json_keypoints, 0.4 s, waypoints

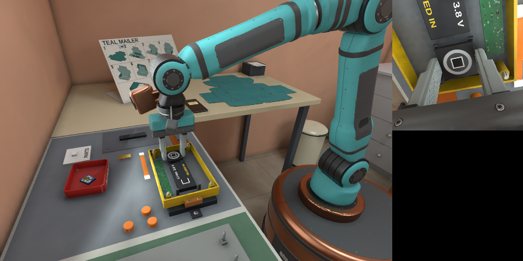R 632 422 38, -1 0 -100, 78 63 -1, 43. Base. Camera 414 875 395, 28 -83 -49, -94 -33 2
{"arm": {"points": [633.3, 422.3, 157.9, 607.8, 402.2, 38.1, 656.7, 441.7, 37.6]}, "base": [0.0, 0.0, 0.000]}

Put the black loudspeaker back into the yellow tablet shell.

{"arm": {"points": [633.1, 422.2, 156.1, 602.6, 398.2, 36.3, 661.7, 445.7, 35.8]}, "base": [-1.1, -0.1, 0.000]}
